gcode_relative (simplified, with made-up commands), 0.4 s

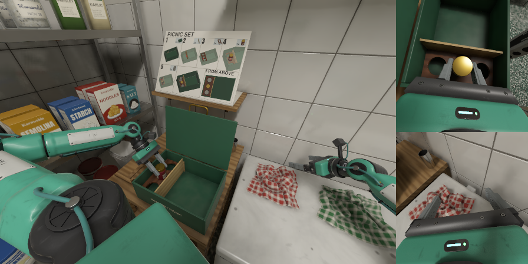R 777 76 124, 34 75 -57, 91 -42 0, 110. L 307 501 100, 19 -62 -76, -95 -30 0, 43. Base. Head 46 34. Camera 116 66 608, 57 59 -57, 72 -70 0

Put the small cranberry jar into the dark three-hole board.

T2 G91 G1 X-0.1 Y-0.4 Z-5.6 A0.0 B0.0 C0.0 S37.8
